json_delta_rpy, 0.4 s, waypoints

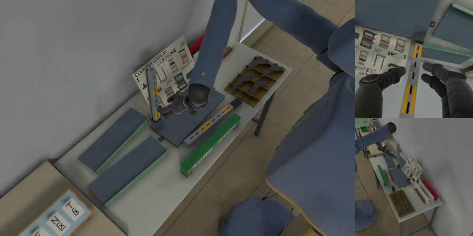R 714 110 262, 70 1 -71, -14 98 -12, 39, tips 0 -31 176, 15 30 178, -15 30 178. Base. Camera 87 741 1399, 38 -43 -81, -76 -65 -1

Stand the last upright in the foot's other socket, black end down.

{"arm": {"position": {"x": -33.8, "y": -17.6, "z": -10.8}, "rotation": {"roll": -16.3, "pitch": 18.3, "yaw": 10.0}, "grip": 0.28, "thumb": {"thumb_x": 0.0, "thumb_y": -2.6, "thumb_z": 0.1}, "index": {"index_x": 0.0, "index_y": 1.5, "index_z": 0.6}, "middle": {"middle_x": 0.0, "middle_y": 2.3, "middle_z": 0.1}}}
